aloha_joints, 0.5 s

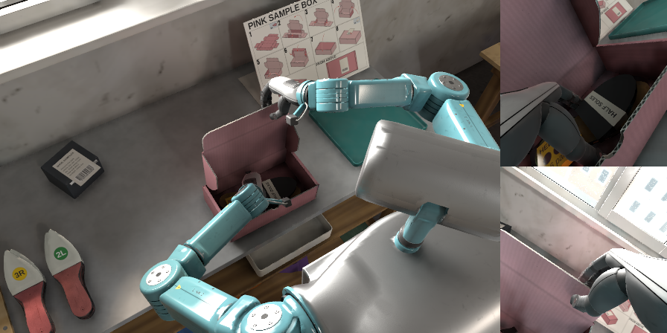R joints 86 33 -71 113 39 -82 78, 563 -71 1060, 23 21 -95, 97 -1 23, 16, tips 15 33 123, 21 63 125, 4 65 125. L joints 59 24 -82 97 25 -57 65, 493 1 797, -2 -17 -98, -94 33 -4, 96, tips 16 6 124, 21 -104 125, 4 -104 126. Torso joints 294. Base. Camera -69 365 1931, 49 -29 -82, -51 -86 0
[1.034, 0.423, -1.424, 1.699, 0.430, -0.996, 1.137, 1.00, 0.016, 0.006, 0.124, 0.021, -0.104, 0.125, 0.004, -0.104, 0.126, 1.493, 0.572, -1.232, 1.969, 0.677, -1.431, 1.359, 0.17, 0.015, 0.033, 0.123, 0.021, 0.063, 0.125, 0.004, 0.065, 0.125, 0.294, 0.000, 0.000, 0.000]

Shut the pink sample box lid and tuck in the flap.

[1.027, 0.418, -1.432, 1.673, 0.446, -0.985, 1.129, 0.97, 0.016, 0.005, 0.123, 0.021, -0.105, 0.125, 0.003, -0.101, 0.127, 1.492, 0.564, -1.237, 1.964, 0.661, -1.430, 1.362, 0.17, 0.015, 0.030, 0.124, 0.021, 0.063, 0.126, 0.004, 0.063, 0.125, 0.294, 0.000, 0.000, 0.000]
